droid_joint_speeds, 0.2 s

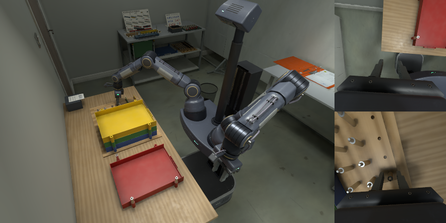R joints 33 48 -20 63 7 48 -36, 499 -596 47, 17 -4 -99, -21 -98 0, 36. L joints -4 -15 -22 114 -24 68 -13, 300 379 282, 14 0 -99, -1 -100 0, 40. Torso joints 485. Base. Camera 680 663 977, -34 -68 -65, -90 44 0

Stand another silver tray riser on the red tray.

[0.00, 0.01, 0.00, -0.02, 0.00, 0.01, 0.00, 0.68, 0.00, 0.00, 0.00, 0.00, 0.00, 0.00, 0.00, 0.64, 0.000, 0.000, 0.000, 0.00]
